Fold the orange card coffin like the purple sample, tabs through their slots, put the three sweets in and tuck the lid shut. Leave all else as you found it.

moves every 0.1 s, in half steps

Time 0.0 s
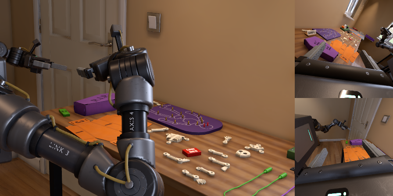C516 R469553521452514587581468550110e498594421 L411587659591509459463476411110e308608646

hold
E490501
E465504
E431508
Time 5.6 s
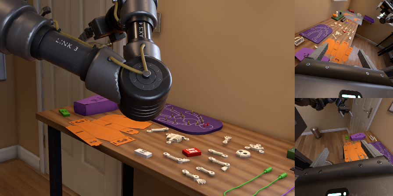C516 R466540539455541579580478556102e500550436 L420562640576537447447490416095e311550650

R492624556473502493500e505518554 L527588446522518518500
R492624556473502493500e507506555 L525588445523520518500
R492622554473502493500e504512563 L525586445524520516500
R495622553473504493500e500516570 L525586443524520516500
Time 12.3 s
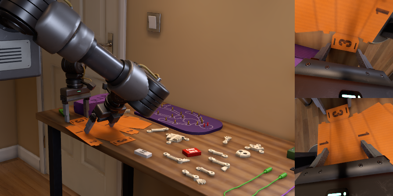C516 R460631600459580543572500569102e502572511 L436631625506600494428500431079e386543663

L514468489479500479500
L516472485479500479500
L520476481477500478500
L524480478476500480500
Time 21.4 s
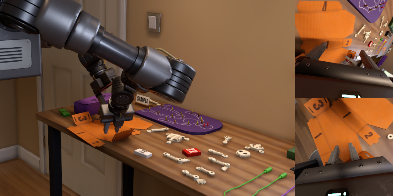C516 R472627585480582554594500535030e517558494 L477613616551580468567440455106e384556658

R492506503502520501500 L524512529449408531500
R493508501502518501500 L528514529449408528500
R495510502502512501500 L529520527449408528500
R497520501 L531526528449408527500
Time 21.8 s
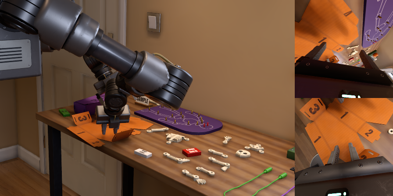C516 R471629585486581557597500524030e516562493 L482616621552581473585453524106e386561655

R500522500 L530528525448410526500
R500522500 L530530525448408526500
R501520498 L530530525448408526500
R501524498 L528530525451414523500
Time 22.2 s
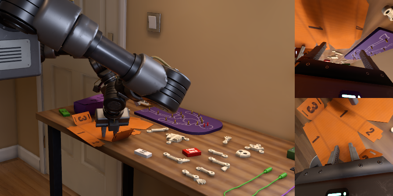C516 R471631586486580558597500524030e515564492 L488622626553581477556486582106e390567649

L520520518468444516500
L509510509486476506500
hold
L501502503500500500500
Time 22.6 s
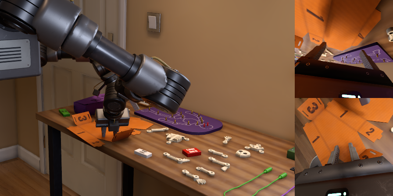C516 R471631586486580559597500524030e515564492 L490624628553582478534503594106e392569646

hold
L503508504502498501500
L501520503
L501530503502498501500
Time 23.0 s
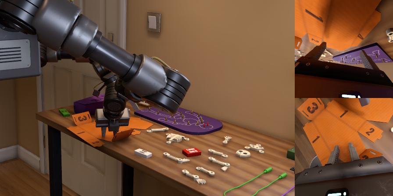C516 R471631586486580559597500524030e515564492 L490626628554582480533502594106e392569646

L500532504
L501526503
L501520503
L502514496
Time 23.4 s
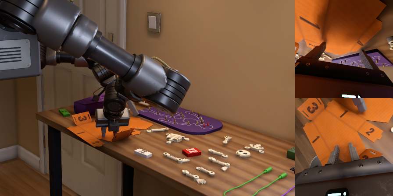C516 R471631586486580559597500524030e515564492 L489631629553582480533501594106e391571644

L498508490
L496506485
L497506488
L498500490
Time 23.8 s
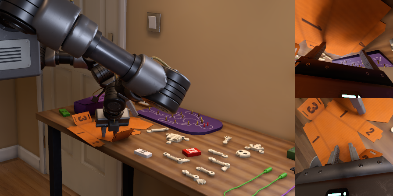C516 R471631586486580559597500524030e515564492 L489631627554582481532501595107e390572644

L498490490
L499478488
L500466496
L497462496
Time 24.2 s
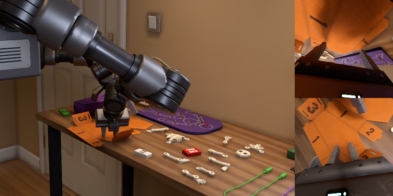C516 R471631586486580559597500524030e515564492 L488627625554582480533501594106e390571645

L495462496
L495462491
L493462488
L498472499
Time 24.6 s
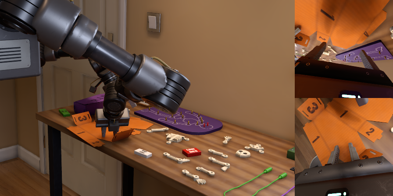C516 R471631586486580559597500524030e515564492 L487619623554582480533501595106e390569647

L508488524
L513502533
L511504523
hold
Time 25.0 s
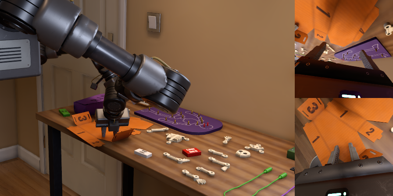C516 R471631586486580559597500524030e515564492 L488618627553582480533501594106e391567648

hold
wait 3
L501504503
L503504504
hold
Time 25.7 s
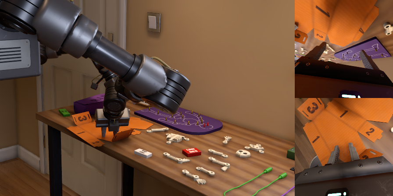C516 R471631586486580559597500524030e515564492 L488618627553582480533501594106e391567648

hold
hold
L504506515505498504460
L504510529510498507460
L505512536511500510460
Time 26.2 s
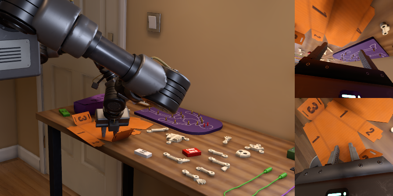C516 R471631586486580559597500524030e515564492 L488618629552583482532500595099e393566648

L505514536511500510460
L507510537513498511460
L504512538513498511460
L506510538513500511460
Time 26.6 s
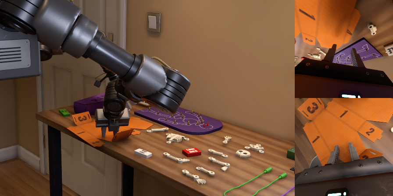C516 R471631586486580559597500524030e515564492 L489620636546588491532494595039e397562648

L504512538513500511461
L507510537514500509500
L504514533512498508500
L504526524508498506500
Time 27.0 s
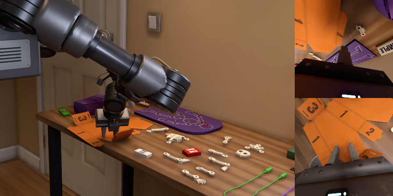C516 R471631586486580559597500524030e515564492 L490622643541591498532487594000e401559648

L503542512
L501548503
L502542501
L502530501
